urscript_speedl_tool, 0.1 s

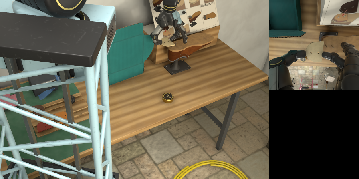R 176 886 1343, 0 100 1, 88 0 48, 47, tips 0 -37 159, 30 95 176, 0 34 161, -30 95 176. Base. Camera 1095, 1 67 74, 100 -2 0

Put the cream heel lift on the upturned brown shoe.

speedl(in_tool([0.018, 0.109, 0.001, -0.04, -0.02, 0.05]), a=5)
rq_move(201)
set_thumb([0.000, 0.000, 0.000])
set_index([0.000, 0.000, 0.000])
set_middle([0.000, 0.000, 0.000])
set_ring([0.000, 0.000, 0.000])
set_base([0.000, 0.000, 0.00])
